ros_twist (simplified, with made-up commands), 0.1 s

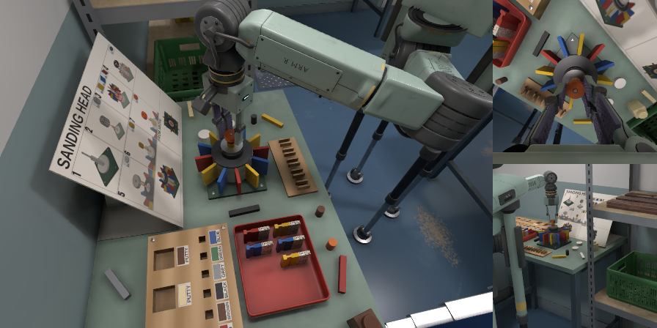R 730 -87 951, 0 0 -100, 29 -96 0, 29. Base. Camera 939 286 1392, -34 -51 -79, -83 56 0

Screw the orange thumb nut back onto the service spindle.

twist: {linear: {x: 0.004, y: 0.001, z: -0.001}, angular: {x: -0.05, y: -0.01, z: -2.18}}
gripper: {position: 0.020}
cmd_vel: {linear: {x: 0.000, y: 0.000}, angular: {z: 0.00}}
